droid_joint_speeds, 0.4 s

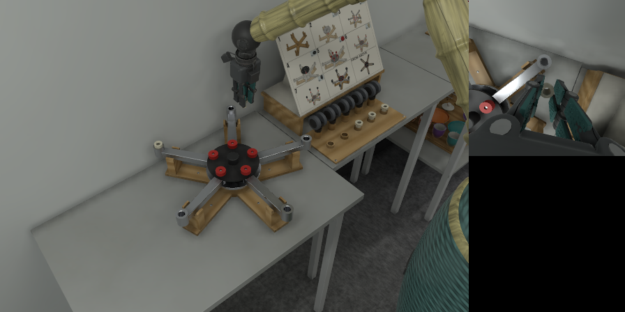R joints 140 19 15 89 -33 -52 36, 845 -294 163, 10 -3 -99, -30 -95 0, 21. Torso joints 531. Camera 192 629 1033, 43 -56 -71, -82 -57 -4

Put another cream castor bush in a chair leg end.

[-0.20, -0.05, 0.05, -0.31, 0.05, -0.08, -0.09, 0.90, 0.001]
